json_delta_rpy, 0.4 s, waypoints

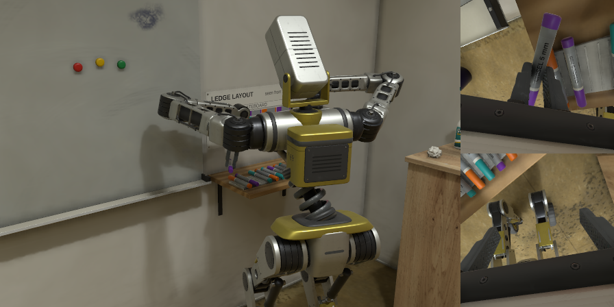R 280 -140 184, 0 0 -100, 0 -100 0, 110. L 378 163 80, 4 19 -98, -20 -96 -19, 17. Base. Camera -1252 564 608, 93 -23 -28, -24 -97 -1

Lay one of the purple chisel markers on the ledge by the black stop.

{"right": {"position": {"x": -0.1, "y": 0.1, "z": 0.2}}, "left": {"position": {"x": 9.9, "y": 65.0, "z": -4.3}, "rotation": {"roll": 8.3, "pitch": -1.6, "yaw": -24.0}, "grip": 0.11}}
